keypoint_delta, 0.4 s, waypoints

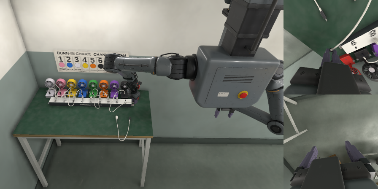R 667 1007 1037, 0 100 0, 100 0 7, 94. L 14 1027 1169, 13 98 16, -70 -3 71, 11. Base. Camera 1133, 4 63 77, 100 -7 0

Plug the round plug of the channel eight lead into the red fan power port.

R500500500 L524490561477505468448505474 B500500500
